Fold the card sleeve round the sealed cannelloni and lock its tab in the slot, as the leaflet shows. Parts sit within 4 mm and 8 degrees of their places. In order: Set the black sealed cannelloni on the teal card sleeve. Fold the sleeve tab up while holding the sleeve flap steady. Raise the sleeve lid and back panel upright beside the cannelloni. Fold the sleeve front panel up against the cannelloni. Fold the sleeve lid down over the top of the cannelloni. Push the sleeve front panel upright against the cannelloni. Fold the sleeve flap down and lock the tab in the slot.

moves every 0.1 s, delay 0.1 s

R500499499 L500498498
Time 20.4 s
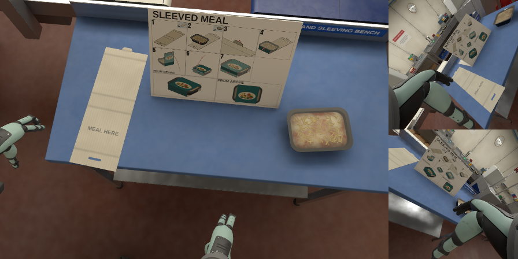C573 R513700246500600500543500590081t513490603i518589604m503590605e552666168 L408688296500600500457500410081t513510603i518411604m503410605e338682252

R500502499 L500502499
R501511500e502510503 L501511501e499506500
R501520500e503519505 L501520501e499511500
R501525501499500500500e504524506 L501524501e499518501
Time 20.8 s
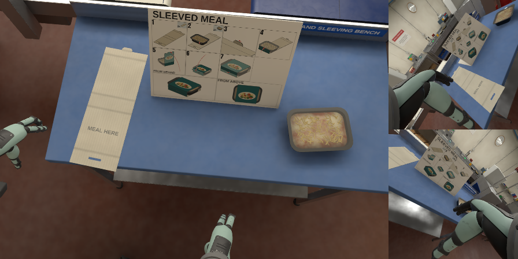C573 R513704246500600500543500590081t513490603i518589604m503590605e552668168 L408692296500600500457500410081t513510603i518411604m503410605e338683252

R501522500e504524506 L501523500499500500500e499520502
R500518498e505523504 L500518498500500500500e500520502
R499510496501500500500e504521504 L498509495e501520504
R498500495e502512502 L498500494
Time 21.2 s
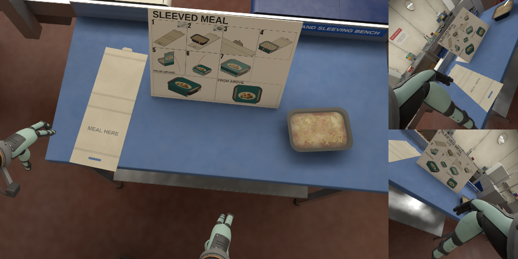C573 R514714247500600499543501590081t513490603i518589604m503590605e554678170 L408702297500600499457499410081t513510603i518411604m503410605e337691252

hold
hold
hold
hold
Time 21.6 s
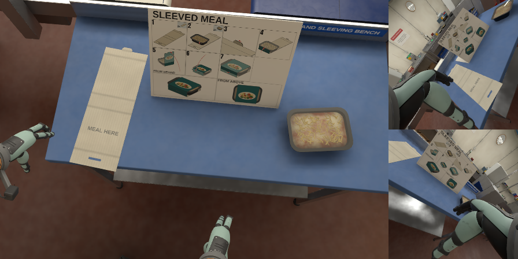C573 R513713246500600500543500590081t513490603i518589604m503590605e555681171 L408701296500600500457500410081t513510603i518411604m503410605e337695253

hold
Li499500500m500506500
Li498500500m500528495
Li496500500m501547477
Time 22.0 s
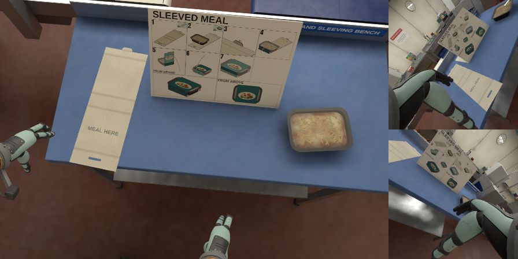C573 R513714246500600500543500590081t513490603i518589604m503590605e555681171 L408702296500600500457499410081t513510603i517411604m503414605e337695253

Li496500500m502544463
Lm503526466
hold
Lm500502493
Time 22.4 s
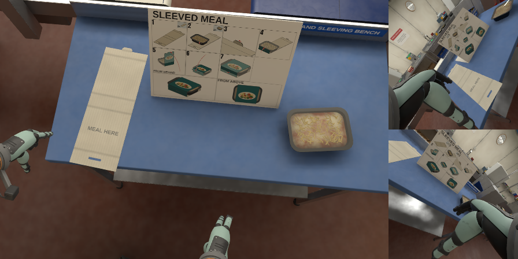C573 R513714246500600500543500590081t513490603i518589604m503590605e555681171 L408702296500600500457500410061t513510603i513412604m505462570e337695253

Lm500501495
hold
Ri499500500m500494500 Lm500500497
Ri497500500m500472495
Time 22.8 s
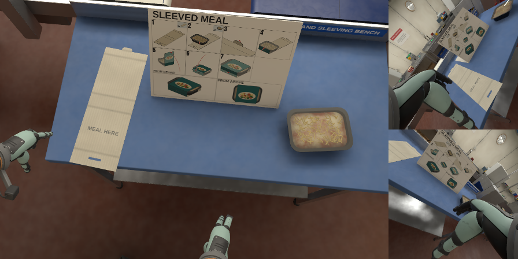C573 R513714246500600500543500590081t513490603i518589604m503590605e555681171 L408702296500600500457500410060t513511603i513412604m505464563e337695253

Ri496500500m501453477
Ri496500500m502456463
Rm502474466
hold
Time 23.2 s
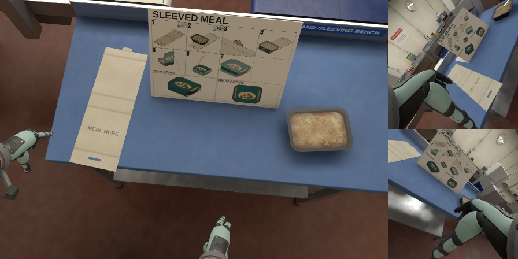C573 R513714246500600500543500590063t513490603i514589604m505541578e555681171 L408702296500600500457500410060t513511603i513412604m505463563e337695253

Rm500498493
Rm500499495
R500500502 L502501500500499499500t500498501i500503501
R498509517501497503500 L514512505500496497500t500492501i500508499
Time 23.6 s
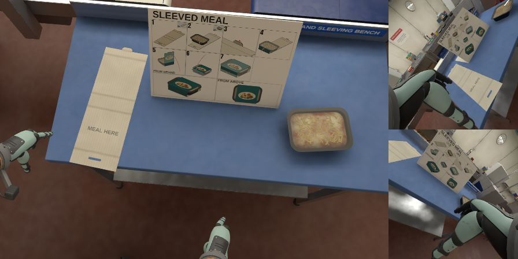C573 R513714246500600500543500590060t513489603i513588604m505537565e555681171 L408702296500600500457500410060t513511603i513412604m505463563e337695253

R497518533501494506500 L527525511500493496500t500489498i500512494
R497522541501494507500 L534532514499491495500t500488494i500506497
R497523543502494507500 L536533515499490494500i499503495
R496522542502493507500 L535532513499490494500t501493502i500504502m500500499
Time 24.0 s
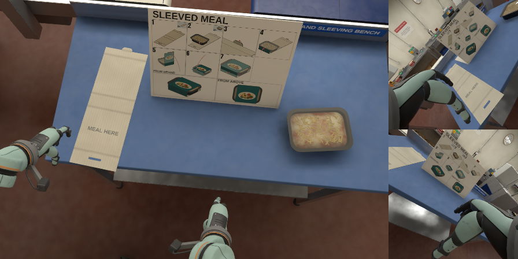C573 R512722261492600500536503593060t513489603i513588604m505536563e554686179 L420713301506600498468500405041t513497602i513423601m505463563e342698258

R495521541502493507500 L533532512499491494500t497512501i500501497m499500500
R495522540503494507500 L533532512500491494500t498510499m499500500
R495522541503494507500 L534532513500490493500m500500501
R496522542502493507500 L535533513500490493500t500500494m501500500
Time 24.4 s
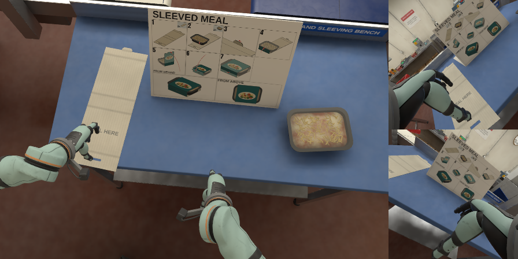C573 R510732280481598500526505596060t513489603i513588604m505536563e551696191 L435728307515599498482501402043t513500605i513425599m505463562e352705267

R496523543502493507500 L535533513500490494500t500497494
R496523542503494507500 L534532514499490494500t500493498i500505500
R495520538503494506500 L532530512499491494500t501487501i501514499m500500498
R497512523502497504500 L519518506t500500498i500499500m499500500
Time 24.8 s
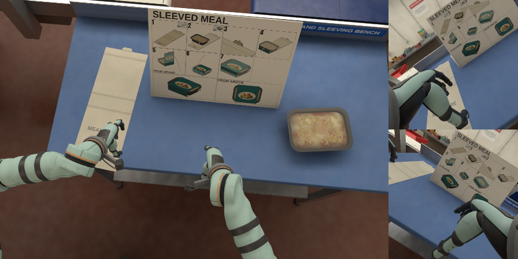C573 R508742299471596499515506599060t513489603i513588604m505536563e543706204 L450743314524597498497499400039t513496600i513427598m506463562e365713273

R499504507 L506505501501498498500
R499498498502500500500 Lm500500501
L500497497501500500500
L500498499
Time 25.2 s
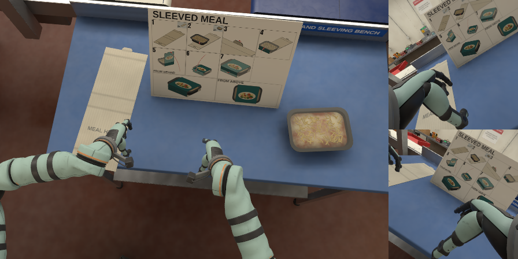C573 R507744303469595500513504599060t513489603i513588604m505536563e539710208 L454746315526596500500500400040t513496598i513425598m505463562e370717274

hold
hold
R500498499
R500496498 L500497498
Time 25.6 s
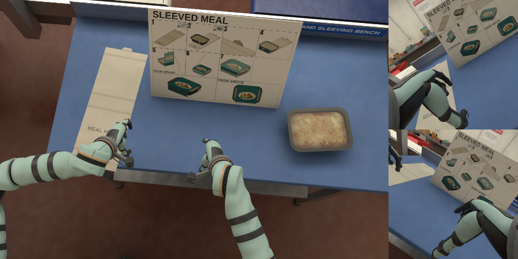C573 R507745303469595500513504599060t513489603i513588604m505536563e539710208 L454746315526597500500500400041t513497598i513424598m505463562e370717274

hold
hold
hold
hold
B502496500
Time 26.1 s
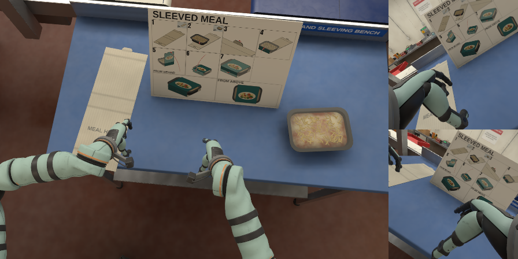C573 R507744303469595500513504599060t513489603i513588604m505536563e539710208 L454746315526597500500500400041t513497598i513424598m505463562e370717274

B505490501
L502498498 B509482502
B513475502
B517468502
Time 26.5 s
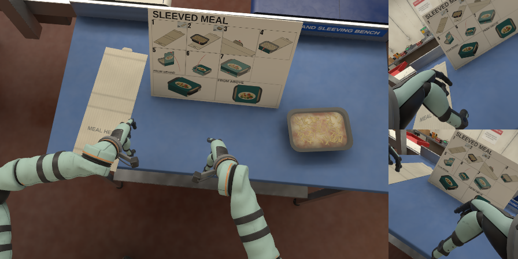C573 R512744303469595500513504599060t513489603i513588604m505536563e544710208 L459746315527596500500500400041t513497598i513424598m505463562e374717274

B521461503
B524456504
B526451504
B528447504
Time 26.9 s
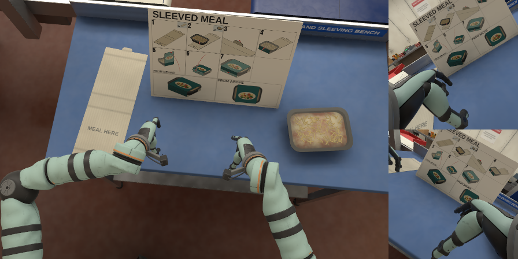C573 R531744305469595500512504599060t513489603i513588604m505536563e562710210 L478746317526597500501500400041t513497598i513424598m505463562e392717274

B530443505
B531440505
B532439505
B532438505
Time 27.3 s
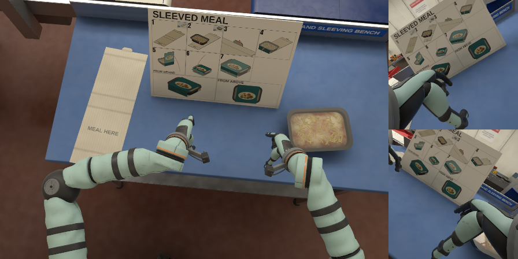C573 R558744308469595499510504599060t513489603i513588604m505536563e589710213 L504746318526597501502500400041t513497598i513424598m505463562e418717275

B532438505
B532439505
B531441504
B530444504
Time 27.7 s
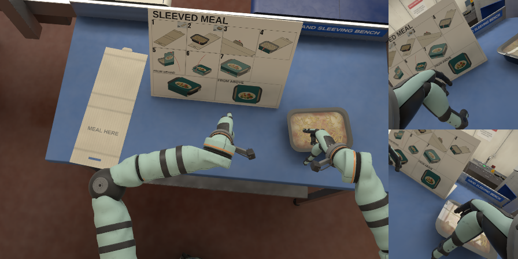C573 R586744311469595499509504600060t513489603i513588604m505536563e618710217 L532746321526597501504500400041t513497598i513424598m505463562e446717276

B528448504
B525453504
B522458504
B519463503
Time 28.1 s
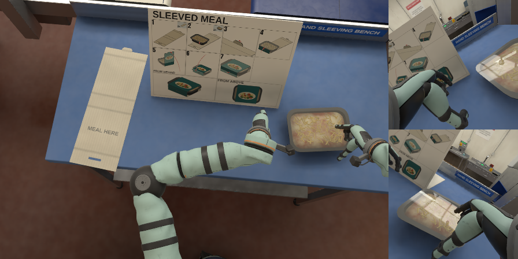C573 R610744314469595498508504600060t513489603i513588604m505536563e644710221 L555746323526597501505500400041t513497598i513424598m505463562e471717277

B516470502
B512477502
B508484501
B504492501
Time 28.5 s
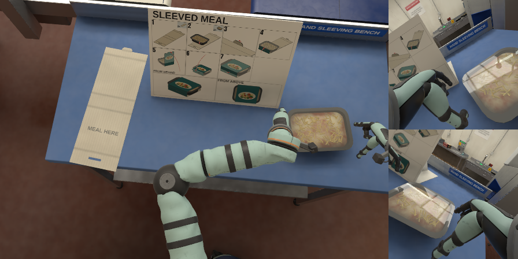C573 R622744315469595498507504600060t513489603i513588604m505536563e658710223 L568746324526597502506500400041t513497598i513424598m505463562e485717278

hold
hold
hold
hold
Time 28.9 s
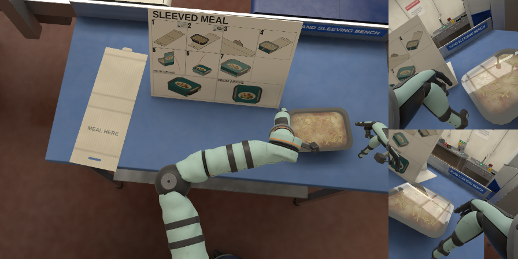C573 R622744316469595498507504600060t513489603i513588604m505536563e661710223 L568746324526596502506500400041t513497598i513424598m505463562e487717278

hold
hold
hold
R499498498
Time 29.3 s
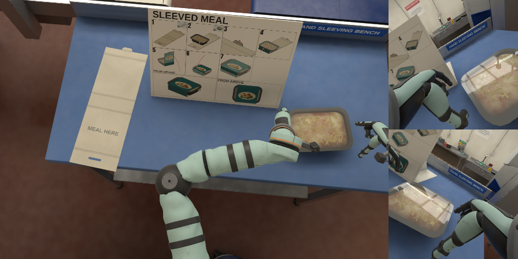C573 R623744316469595498507504600060t513489603i513588604m505536563e660710223 L569746325526597502506500400041t513497598i513424598m505463562e487717278

hold
hold
R505508496500501500500 L506508499500501500500
R509517494500502500500 L511517498500502500500
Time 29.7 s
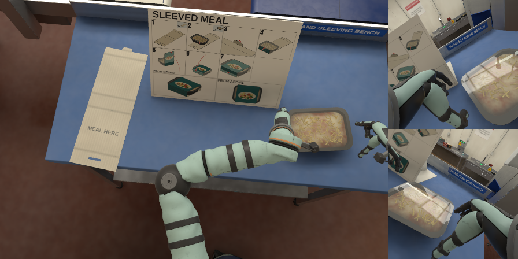C573 R623744316469595498507504600060t513489603i513588604m505536563e660710223 L569746325526596502506500400041t513497598i513424598m505463562e487717278

R507522496 L510522498
R500523498 L506522499
R494515498 L506515499
R490504497 L508504499
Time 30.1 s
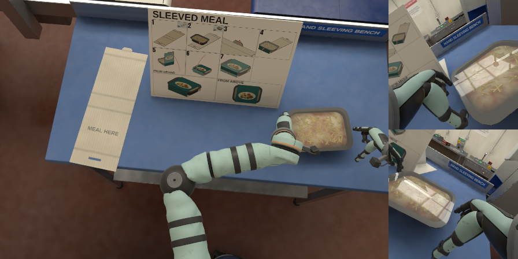C573 R624754315469595499509504600060t513489603i513588604m505536563e663715222 L573756325526597501504500400041t513497598i513424598m505463562e490722279

R490499497 L508499499
R492498498 L508498499
hold
L503498498i501501500
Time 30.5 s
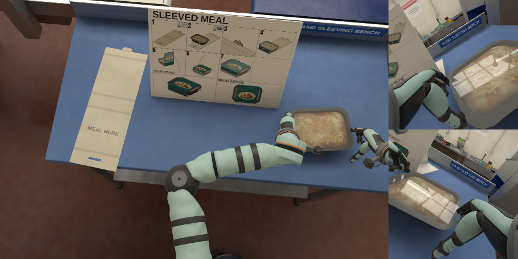C573 R621755314469595499509504599061t513489603i509588603m505536563e662715222 L575757325526597501505500400041t511497598i512424598m505463562e493723279

R497499498i505501500 Lt503500500
hold
R498498498i506501500 Lt503498498i502502498
R497495498 L502494498t502499500i501502500
R497491498i506501500 L502490498m500500499
R497484498 L502484498t502499500i501502500
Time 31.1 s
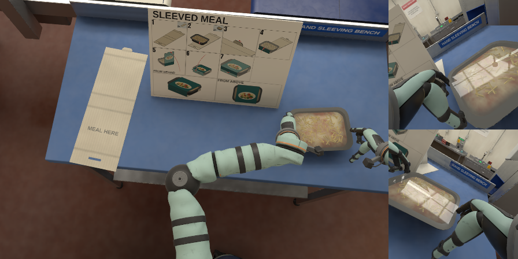C573 R621755314469595499510504599061t513489603i511588604m505536563e662715223 L576757325526597501505500400039t511496597i512425597m505463562e493723280

R497478498 L502478498
R497475498i506503499 L501475497
R497476498 L501475497
R497484498i506504499 L501483498
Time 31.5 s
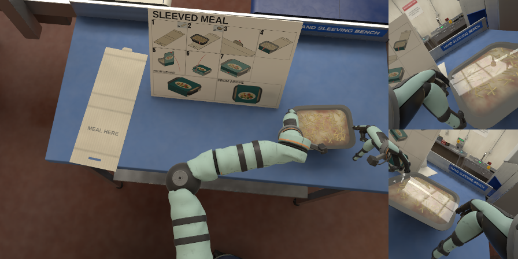C573 R621747314469595499510505599060t513489603i512587604m505536563e661711223 L576749325526597501505500400038t510495597i511425597m505463561e494719280

hold
hold
hold
L502497498
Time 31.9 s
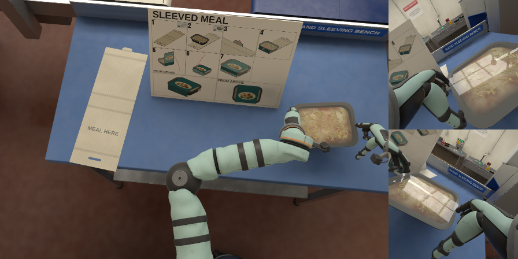C573 R621744315469595499510505599061t513489603i513589604m505536563e661709223 L576746325526597501505500400038t510495597i511425597m505463561e494717280

B498504502
B495513506
B491522509
R491496498 B488530513
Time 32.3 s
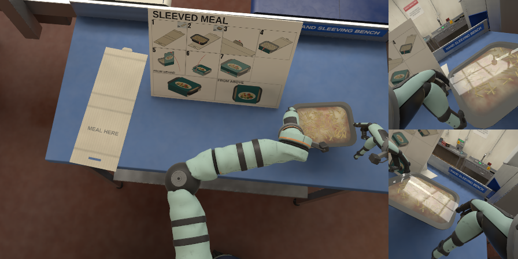C573 R619744315469595499509505599061t513489603i513589604m505536563e658709224 L573746325525597501505500400038t510495597i511425597m505463561e490717279

B484538517
B481545520
B478550523
B476555525
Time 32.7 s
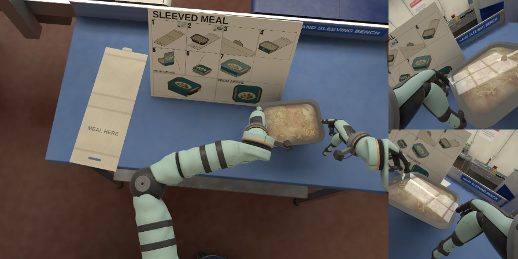C573 R593744318469595497504505600061t513489603i513589604m505536563e637709228 L547746325526597503510500401038t510495597i511425597m505463561e467717276

B475559526
B473562527
B472563528
Ri505501499 B473562529
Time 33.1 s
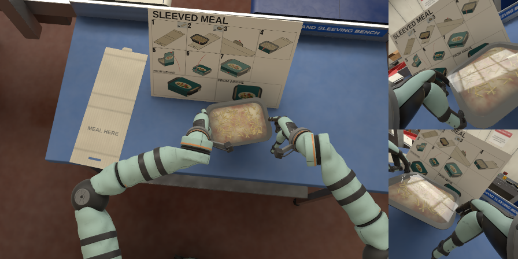C573 R552744319470595494496505600061t513489603i513589604m505536563e604709233 L506746323525597505518500402038t510495597i511425597m505463561e431717267

B474561528
B475558526
B477554524
Ri505502499 B479549522
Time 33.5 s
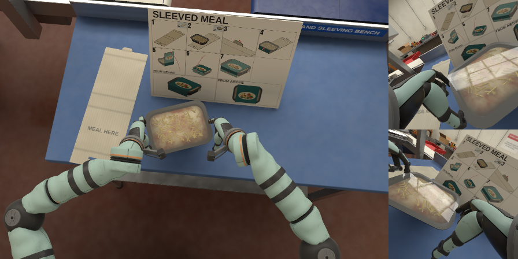C573 R509744317470595492488505599061t513489603i513588604m505536563e569709236 L463746317525596507526500404038t510495597i511425597m505463561e393717255

Ri505503499 B481543519
Ri505503498 B485536516
Ri505504498 B489528513
Ri505504498 B492519509
